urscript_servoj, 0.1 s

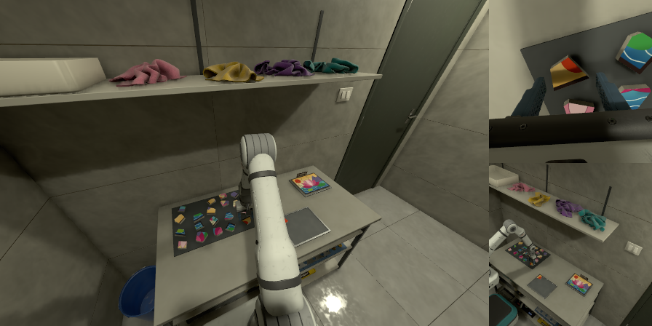R joints 14 47 108 0 25 -4, 555 -127 46, 0 0 -100, 19 98 0, 66. Torso joints 484. Base. Camera 5 115 824, 76 -32 -56, -39 -92 0
servoj([0.2530, 0.8233, 1.8792, 0.0081, 0.4370, -0.0736])
rq_move(103)
set_torso([0.484])
set_base([0.000, 0.000, 0.0000])

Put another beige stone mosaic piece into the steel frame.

servoj([0.2525, 0.8500, 1.8764, 0.0079, 0.4120, -0.0698])
set_base([0.000, 0.000, 0.0002])
